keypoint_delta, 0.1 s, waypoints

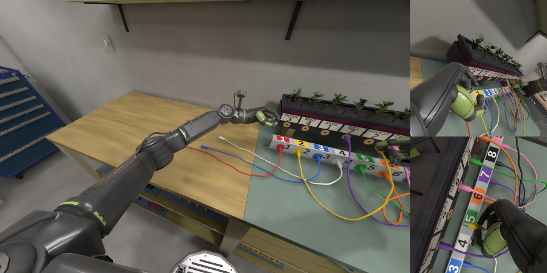R 616 375 323, -32 77 55, 74 56 -37, 2, tips 18 35 106, 18 58 107, 6 45 63, -10 43 56, -22 41 51. L 294 329 438, 81 22 -54, -55 1 -83, 9, tips 18 -30 106, 18 -64 108, 6 -43 74, -10 -40 66, -21 -39 59. Base. Camera 506, 0 68 74, 100 0 0

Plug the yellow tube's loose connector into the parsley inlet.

R513520506505503498498498502t501508496i502492495m500499501r500500500l500500500 L498500498501500500505500508t500501501i500500500m501500500r500500500l500500500 B500500500
